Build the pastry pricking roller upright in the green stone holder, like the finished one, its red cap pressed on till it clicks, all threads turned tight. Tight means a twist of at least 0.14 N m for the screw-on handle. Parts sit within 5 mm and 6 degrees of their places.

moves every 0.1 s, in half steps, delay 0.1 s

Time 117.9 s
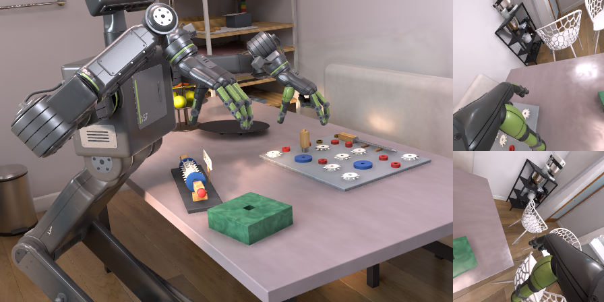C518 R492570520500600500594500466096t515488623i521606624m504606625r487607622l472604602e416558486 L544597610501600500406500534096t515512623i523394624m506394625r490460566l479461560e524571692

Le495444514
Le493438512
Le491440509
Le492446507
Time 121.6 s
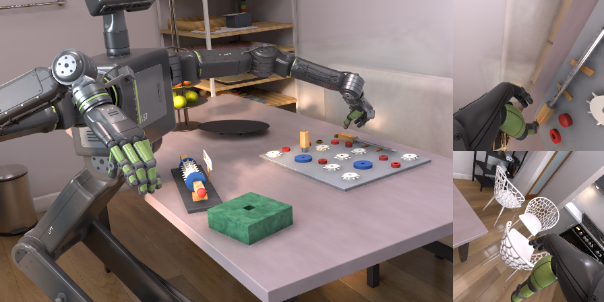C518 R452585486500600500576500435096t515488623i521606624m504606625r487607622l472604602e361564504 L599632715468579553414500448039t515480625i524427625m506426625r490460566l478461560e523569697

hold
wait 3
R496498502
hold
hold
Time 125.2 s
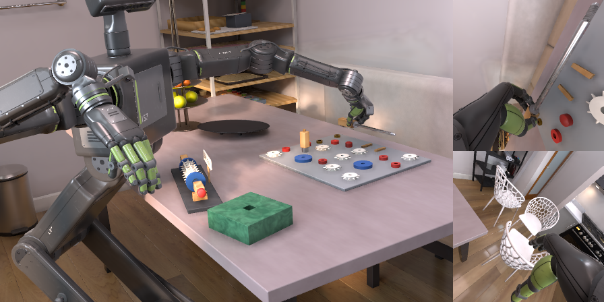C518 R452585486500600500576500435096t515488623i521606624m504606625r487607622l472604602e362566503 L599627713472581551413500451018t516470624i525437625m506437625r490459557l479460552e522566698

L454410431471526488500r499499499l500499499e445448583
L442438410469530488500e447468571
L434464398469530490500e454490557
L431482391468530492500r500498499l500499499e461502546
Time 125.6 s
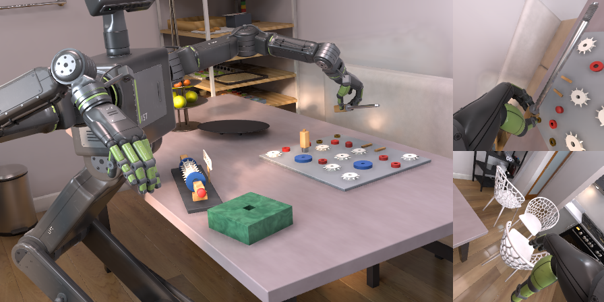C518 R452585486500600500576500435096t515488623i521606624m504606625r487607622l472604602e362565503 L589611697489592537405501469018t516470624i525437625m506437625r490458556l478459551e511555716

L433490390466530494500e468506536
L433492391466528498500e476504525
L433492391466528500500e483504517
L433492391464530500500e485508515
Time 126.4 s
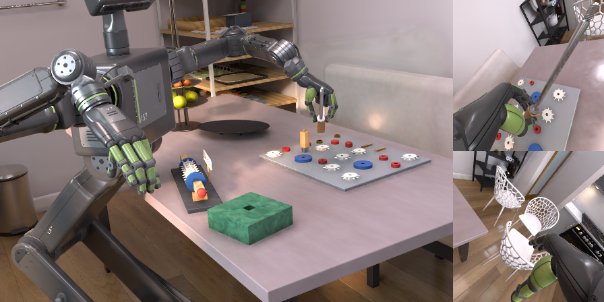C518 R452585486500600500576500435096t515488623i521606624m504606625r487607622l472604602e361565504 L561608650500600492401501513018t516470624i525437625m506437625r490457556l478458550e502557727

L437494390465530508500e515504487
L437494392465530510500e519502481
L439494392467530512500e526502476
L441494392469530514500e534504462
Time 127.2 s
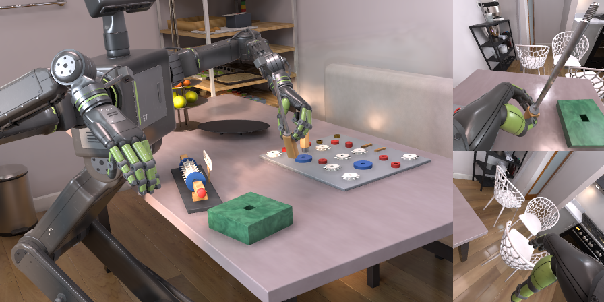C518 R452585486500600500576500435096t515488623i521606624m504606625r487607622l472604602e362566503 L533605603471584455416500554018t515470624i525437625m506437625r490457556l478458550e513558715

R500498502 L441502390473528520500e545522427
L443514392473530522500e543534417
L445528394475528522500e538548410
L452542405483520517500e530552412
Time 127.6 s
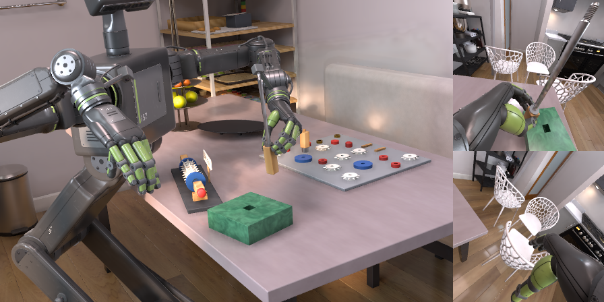C518 R452585486500600500576500436096t515488623i521606624m504606625r487607622l472604602e361565504 L518607576445567449432500573018t515470624i525437625m506437625r490457556l478458550e524566694

L457550419489510509500e521544419
L466546442494504504500e512534435
L476540462e507526458
L487524481t505466484i496518493m499516493
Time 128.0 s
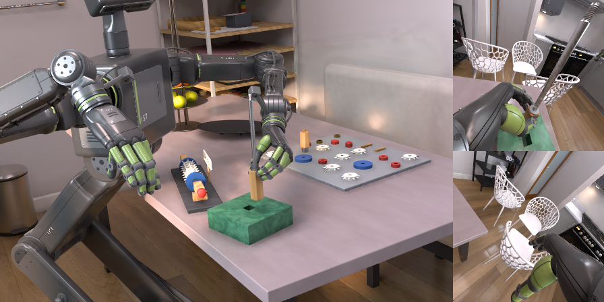C518 R452585486500600500576500435096t515488623i521606624m504606625r487607622l472604602e362565503 L510616563440562449436500577018t515470624i525437625m506437625r490457556l478458550e527573683

L495512492
hold
hold
hold
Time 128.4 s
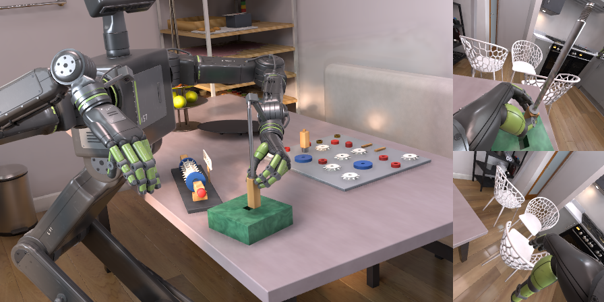C518 R452585486500600500576500436096t515488623i521606624m504606625r487607622l472604602e362566503 L509619561440562449435500576018t516470624i524437625m506437625r490457556l478458550e527575679

hold
hold
L502498504
hold
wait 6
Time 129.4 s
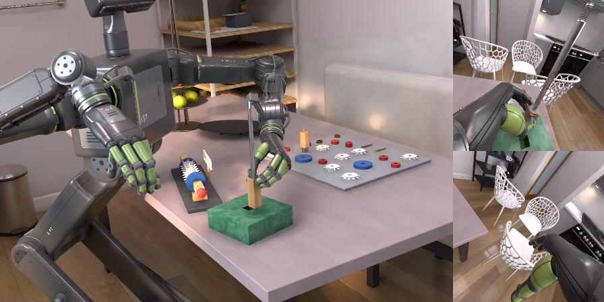C518 R452585486500600500576500435096t515488623i521606624m504606625r487607622l472604602e362566503 L509619561440562449435500576018t516470624i524437625m506437625r490457556l478458550e527575679

hold
L498498504
L497498508
L495500512500498500500
L495500514
L495500512500498500500
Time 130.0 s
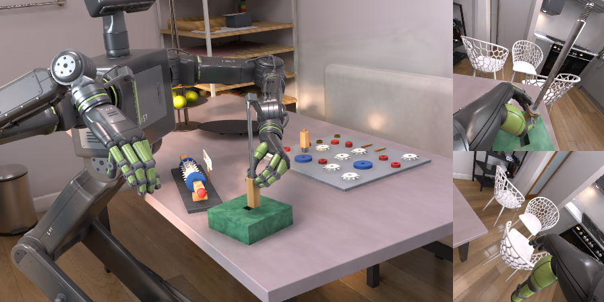C518 R452585486500600500576500435096t515488623i521606624m504606625r487607622l472604602e362566503 L509619563441562449435500576018t516470624i524437625m506437625r490457556l478458550e527577681

L495498512
L495500512500498500500
L495500512
L493500512
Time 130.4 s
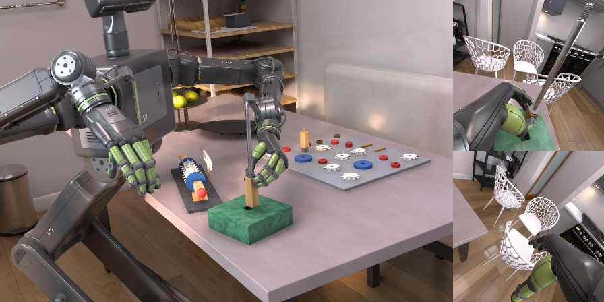C518 R452585486500600500576500436096t515488623i521606624m504606625r487607622l472604602e362566503 L508619565441562448434500575018t516470624i524437625m506437625r490457556l478458550e526578683

L495500512500498500500
L495500514
L495498514
L495498512498498500500
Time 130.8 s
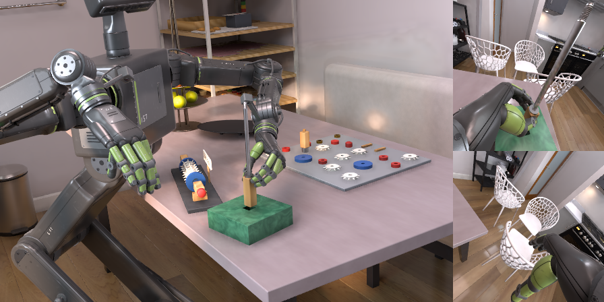C518 R452585486500600500576500435096t515488623i521606624m504606625r487607622l472604602e362566503 L507620567442562447433500574018t516470624i524437625m506437625r490457556l478458550e525580686

L495502510
L495506510
L498506506
L500508504
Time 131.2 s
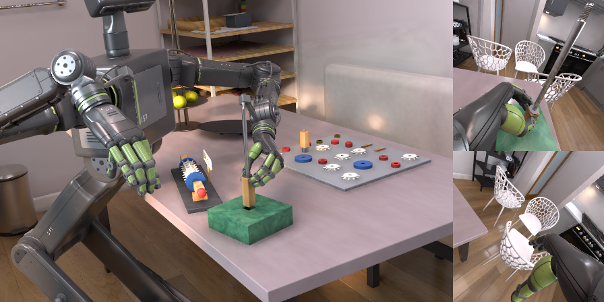C518 R452585486500600500576500435096t515488623i521606624m504606625r487607622l472604602e362566503 L506621569442562446432501574018t516470624i524437625m506437625r490457556l478458550e524582688

L500510502
L500510502
L500508502
L500508502
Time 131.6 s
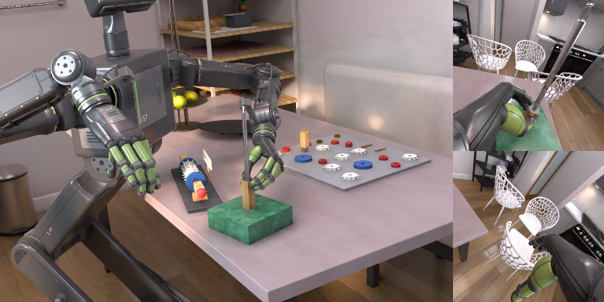C518 R452585486500600500576500435096t515488623i521606624m504606625r487607622l472604602e362566503 L506623569442562446432501574018t516470624i524437625m506437625r490457556l478458550e524583688

L500510502
L500510502
L500510502
L500508502
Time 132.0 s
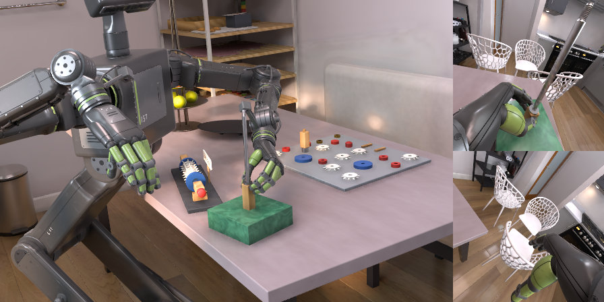C518 R452585486500600500576500435096t515488623i521606624m504606625r487607622l472604602e362566503 L506626569442562446432501574018t516470624i524437625m506437625r490457556l478458550e524585688

L500508502
L500510502
L500510502
L500510502
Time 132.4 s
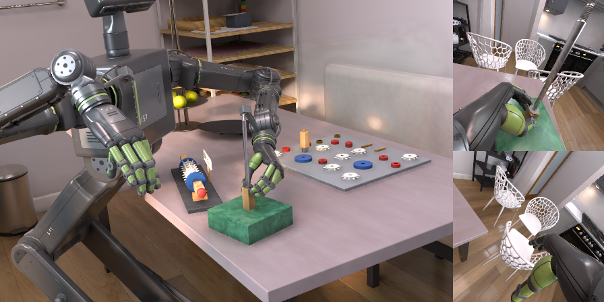C518 R452585486500600500576500435096t515488623i521606624m504606625r487607622l472604602e362566503 L506628569442562446432501574018t516470624i524437625m506437625r490457556l478458550e523586688

L500510502
L500510502
L500510502
L500510502
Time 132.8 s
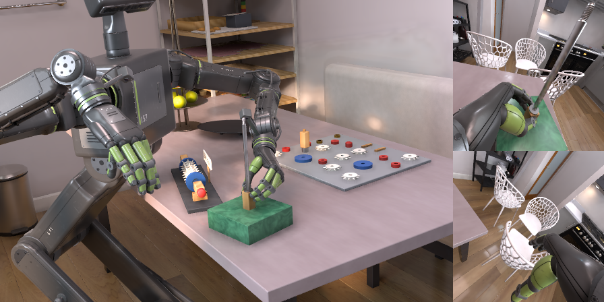C518 R452585486500600500576500435096t515488623i521606624m504606625r487607622l472604602e362566503 L506630569442562446432501574018t515470624i524437625m506437625r490457556l478458550e523588688

L500510502
L500508502
L500508502
L500508502
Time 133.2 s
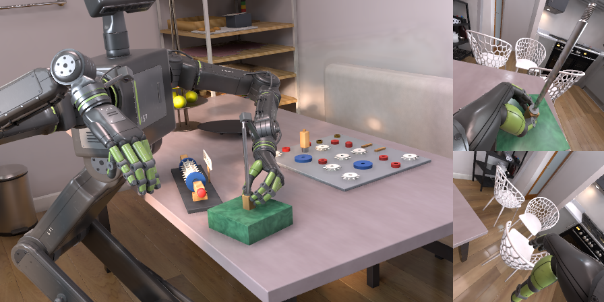C518 R452585486500600500576500435096t515488623i521606624m504606625r487607622l472604602e362566503 L506632569442562446432501574018t516470624i524437625m506437625r490457556l478458550e523589687

hold
L500498502
hold
Lt504467486i497519493
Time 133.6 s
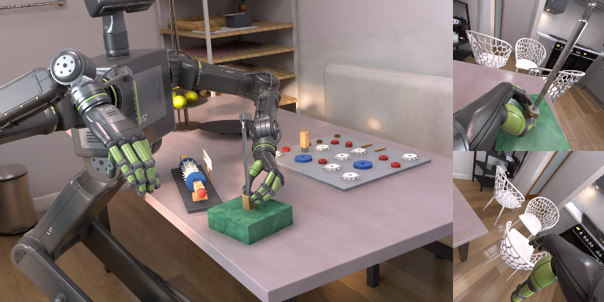C518 R451585486500600500576500436096t515488623i521606624m504606625r487607622l472604602e362566503 L506632569442562446432501574018t516470624i524437625m506437625r490457556l478458550e522589687

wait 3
Lt502479493i497512496m500510496
Lt500496499i500502499m500502499
Lt500502500i500498500m500498500
Lt500503500i501496500m500496500
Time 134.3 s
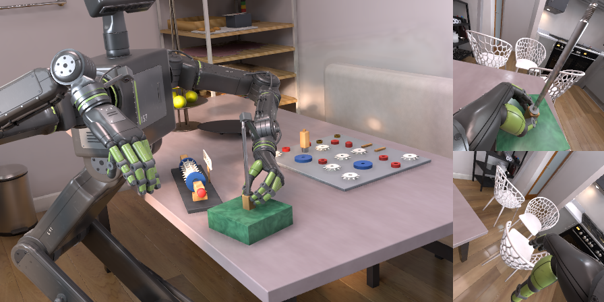C518 R452585486500600500576500435096t515488623i521606624m504606625r487607622l472604602e362566503 L506632569442562446432501574019t516471624i524437625m506436625r490457556l478458550e522589687

Lt500507500i500493500m500492500r500501501l500501501
Lt500520500i500481500m500480500r500501502l501503503
Lt500519500i499481500m500482500r500502506l500501504
Li499487500r500501504l501501503
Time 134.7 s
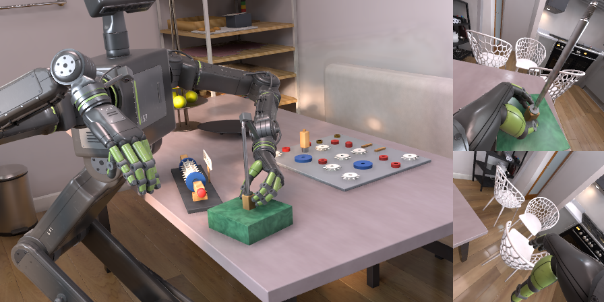C518 R452585486500600500576500435096t515488623i521606624m504606625r487607622l472604602e362566503 L506633569442562446432501574038t515480624i525427626m506426625r490458557l478460552e522589687

Lr500501506l501501506
Lt500501500r500501505l501501504
Ll500500504
hold
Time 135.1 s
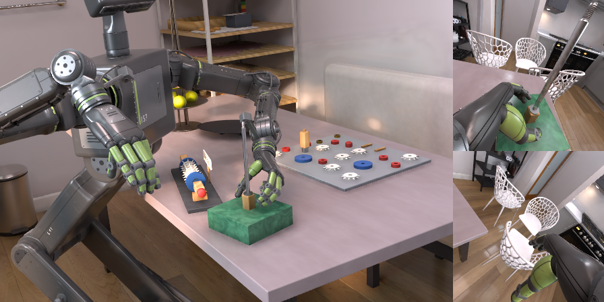C518 R452585486500600500576500435096t515488623i521606624m504606625r487607622l472604602e362566503 L506633569442562446432501574064t515493624i524414626m506414625r490460565l479461558e522589687

Lr500500501
hold
L502498502
L504498504
L509496511
L519492519
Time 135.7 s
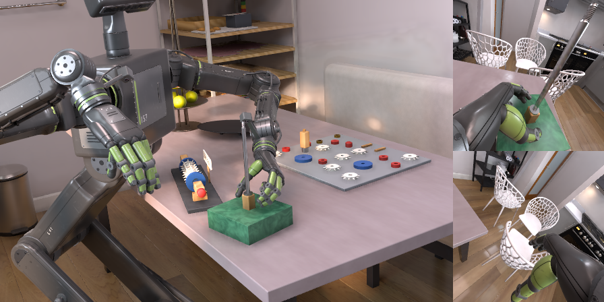C518 R452585486500600500576500435096t515488623i521606624m504606625r487607622l472604602e362566503 L506632569442562446432501574063t515492624i524414626m506414625r490460566l478461560e523589688

L528486528
L536480536
L540476539e509416515
L536476532500498500500e503436514
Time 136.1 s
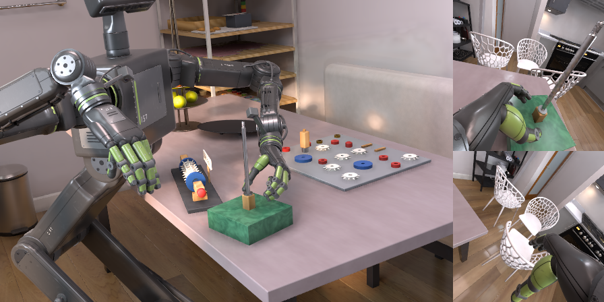C518 R452585486500600500576500435096t515488623i521606624m504606625r487607622l472604602e362566503 L511630574442562446432501574063t515492624i524414626m506414625r490460566l478461560e524579691

L530478526e495480522
L521484521e488516529
L511488515e488526523
L505492508e495512508
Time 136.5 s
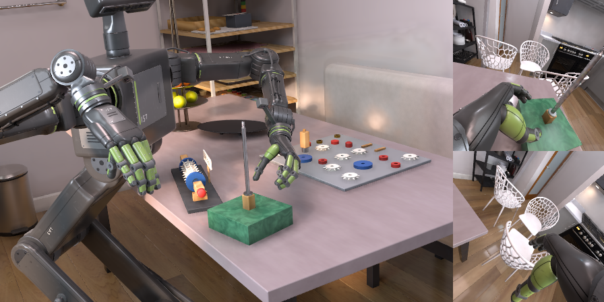C518 R452585486500600500576500435096t515488623i521606624m504606625r487607622l472604602e362566503 L518626580443562446432501573063t515492624i524414626m506414625r490460566l478461560e523573696

hold
hold
hold
hold
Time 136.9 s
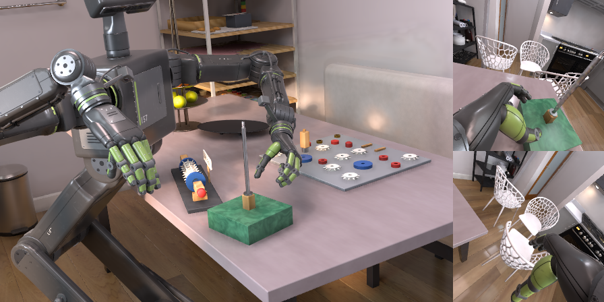C518 R452585486500600500576500435096t515488623i521606624m504606625r487607622l472604602e362566503 L519625581443562446432500573063t515492624i524414626m506414625r490460566l478461560e523574697

Lt500501500i500498500m500502500
Lt499506501i497493501m499516494
Lt499513500i494486500m499534478
Lt500516499i494484498m500537462
Lt500513498i494489497m500524461
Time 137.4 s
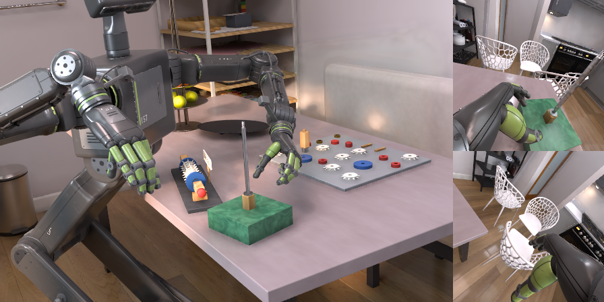C518 R452585486500600500576500436096t515488623i521606624m504606625r487607622l472604602e362566503 L519625581442562446432500573065t514502625i520402626m506441610r490460566l478461560e523575697

Lt501507498i498495498m501508476
Li498498499m501502490
Lm500501494
Lt500501500m500500496
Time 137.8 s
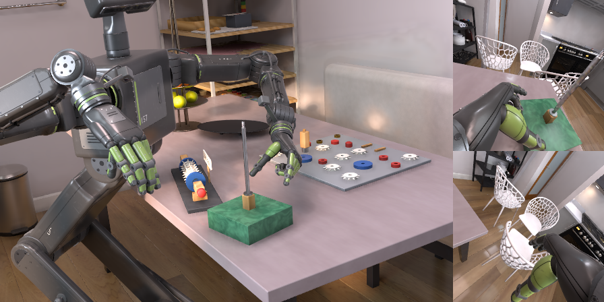C518 R452585486500600500576500435096t515488623i521606624m504606625r487607622l472604602e362566503 L519625581443562446432500573071t515511623i516395624m506456579r490460566l478461560e523575697

Lt500492502i500508502m500500497
L503498508t500484500i500519498
L507494516t500484498i500517496
L515486543502492498500t500489494i500513489
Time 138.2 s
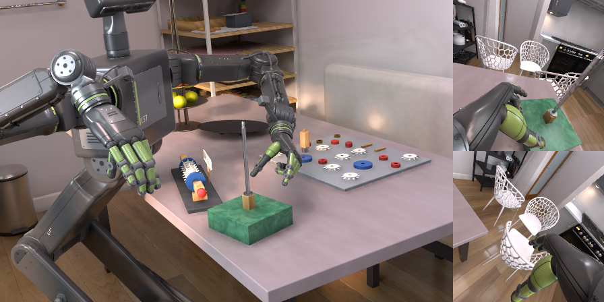C518 R452585486500600500576500435096t515488623i521606624m504606625r487607622l472604602e362566503 L519625581443562446432500573052t515500624i515409624m506457574r490460566l478461560e522575699

L526478570504482496500t500489487i501512485
L534468596506472496500t500490486i501511489
L539464613506464494500t501488489i501510494
L542462623508460495500t500493496i499498500
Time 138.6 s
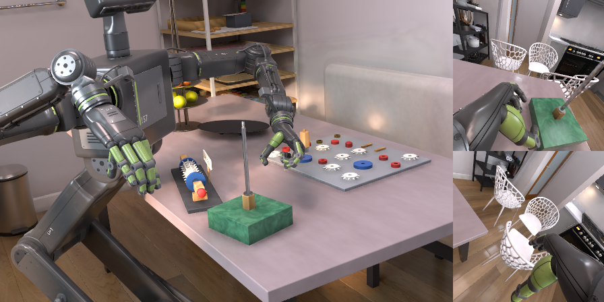C518 R452585486500600500576500436096t515488623i521606624m504606625r487607622l472604602e362566503 L526620597453565440421500562030t516485610i516425608m506457574r490460566l478461560e513566715

L544466627510458495500t501492497i501505498m500500498r500500499l501500499
L546474629510456497500t501496499i501503500m500499500r500500501l501500500
L548482629510456497500i501504499m500500501
L550488629512458497500m500500501r500500501
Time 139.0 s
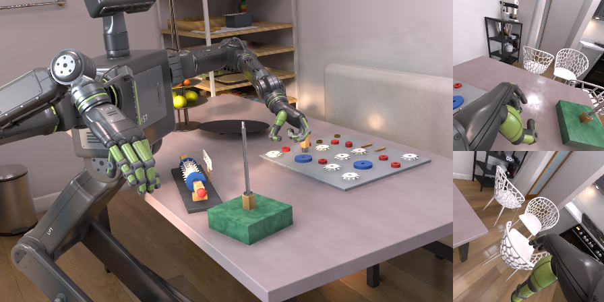C518 R451585486500600500576500436096t515488623i521606624m504606625r487607622l472604602e362566503 L536614624477571433406500533019t517477606i517429608m506456574r490460566l479461559e492567735

L550492629512458499500t500501500i500502500
L550498629512458499500t500495498i501509497m500500498r500500498l500500498
L550500627512456499500t500499500i500501500m500500499r500500499l500501500
L552500628512456501500i500497501m500500501l500500501
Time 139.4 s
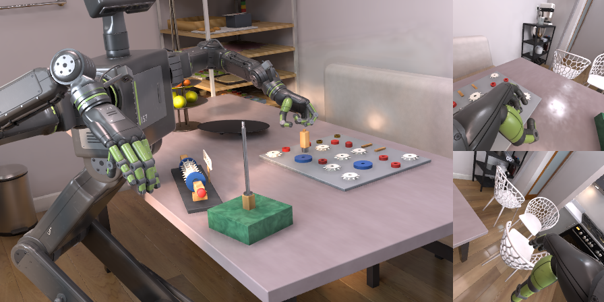C518 R451585486500600500576500435096t515488623i521606624m504606625r487607622l472604602e362566503 L546613649496576435400500506017t517476606i517433607m506456574r490460566l479461559e478568742

L552498628512456503500i499495502m500500501r500500501l500500501
L552498628512458503500e461508508
L552500628512458503500e472510506
L552500626512456505500e490506501
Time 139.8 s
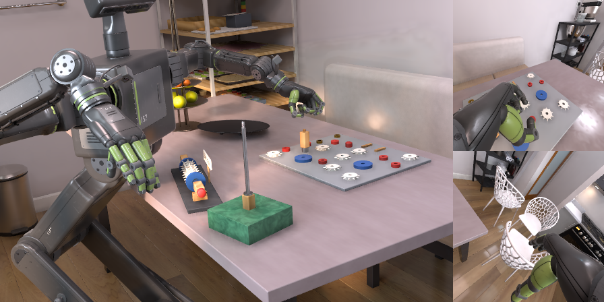C518 R451585486501600500576500436096t515488623i521606624m504606625r487607622l472604602e362566503 L559612680517581444404500470018t517476607i517430608m506456574r490460566l479461560e466569746

L552502626512456505500
L552512624510456505500
L552526622510456507500
L551544615509456509500
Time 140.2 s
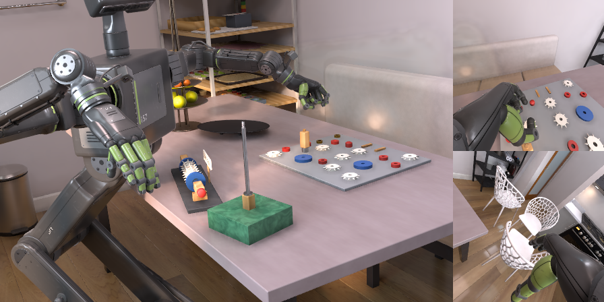C518 R451585487500600500576500436096t515488623i521606624m504606625r487607622l472604602e362566503 L569614704529585456417500445018t517476607i517430608m506456574r490460566l479461560e466569746

L547562607509456509500
L540576593510460507500
L535578576508464506500
L526566558506474504500
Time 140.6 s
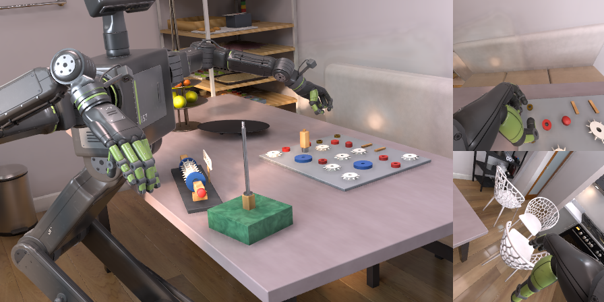C518 R451585487500600500576500435096t515488623i521606624m504606625r487607622l472604602e362566503 L580628730535590473440500420018t517476607i517430608m506456574r490460566l479461560e478567742

L519548541504488502500
L510528525502496502500
L505514510
hold
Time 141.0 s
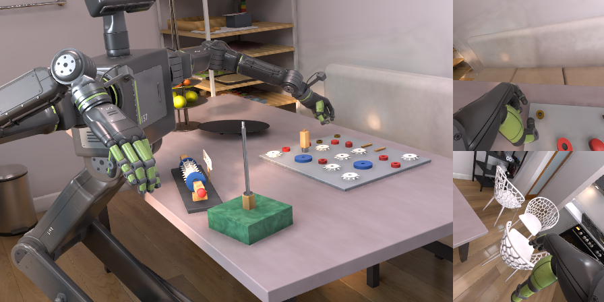C518 R452585487500600500576500435096t515488623i521606624m504606625r487607622l472604602e362566503 L584637739536591478448500415018t517476607i517430608m506456574r490460566l479461560e482568740

hold
hold
hold
hold
L502500496
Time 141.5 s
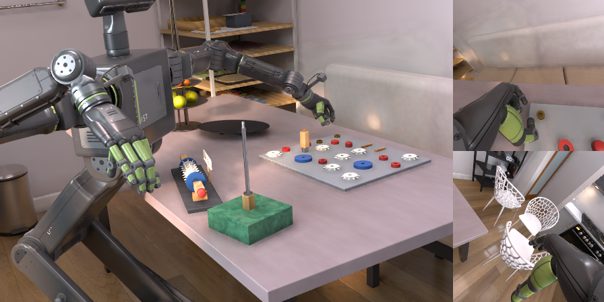C518 R451585487500600500576500435096t515488623i521606624m504606625r487607622l472604602e362566503 L584638739536591478448500415018t517476607i517430608m506456574r490460566l479461560e483568740

hold
hold
L500498498
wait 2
L502500498
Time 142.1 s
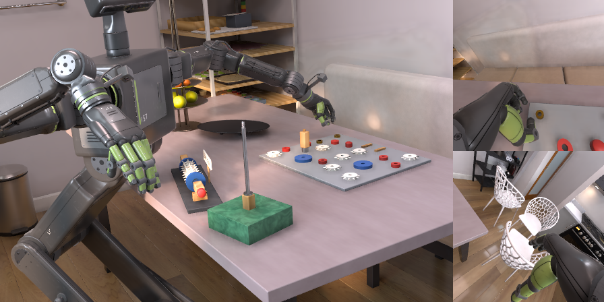C518 R451585487500600500576500435096t515488623i521606624m504606625r487607622l472604602e362566503 L584638738536591478448500415018t517476607i517430608m506456574r490460566l479461560e483568740

L506504496
L514514493
L523526487
L523534485
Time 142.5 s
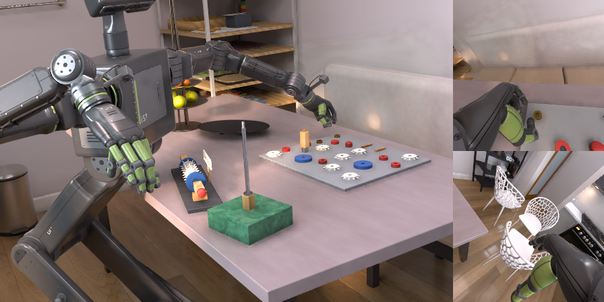C518 R451585487500600500576500436096t515488623i521606624m504606625r487607622l472604602e362566503 L587641737536591478448500415018t517476607i517430608m506456574r490460566l479461560e487569738

L519540487e533502482
L512536493e531502482
L506524496t500498500i500503500
L500516500t501495500i501505500
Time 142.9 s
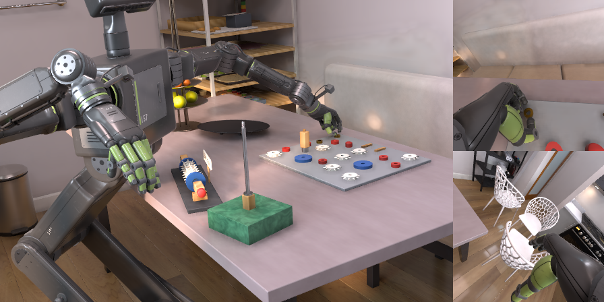C518 R452585487500600500576500435096t515488623i521606624m504606625r487607622l472604602e362566503 L590648735536591478448500415017t517476607i517431608m506456574r490460566l479461560e493569735

L500508500i501505500
Lt500497500i501505500
L500500498t500498500i501505500
Li501505500
